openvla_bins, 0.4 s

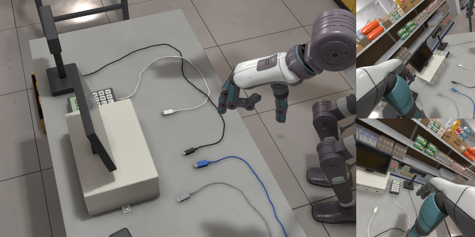R 46 -358 1339, 1 65 76, -100 -6 6, 119, tips 21 -14 152, 30 130 154, 6 130 155. L 150 -16 997, -3 68 74, 98 15 -10, 71, tips 22 7 153, 22 -116 155, 8 -54 93. Camera 1152, -1 -65 -76

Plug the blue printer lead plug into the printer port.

128 128 128 128 128 128 255 128 128 128 128 128 128 128 128 128 113 147 192 112 146 175 106 128 117 128 128 138 125 128 128 128
